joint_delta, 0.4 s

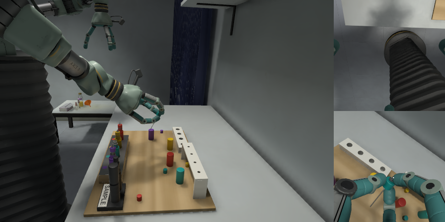R joints 22 92 -61 128 7 -56 -143, 444 -495 168, 82 -20 -53, -30 -95 -10, 11, tips 0 -13 146, 11 7 146, -12 7 146. L joints 106 10 -85 92 -114 119 -46, 452 -25 361, 0 0 -100, 0 -100 0, 142, tips 0 82 147, 71 -41 147, -71 -41 147. Torso joints 480. Base. Camera 76 -1011 400, 58 74 -33, 79 -61 4

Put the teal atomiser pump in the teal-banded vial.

R362517275567085110905489t500516492i483486488m517489490 L500499500499500500500500 B500500500
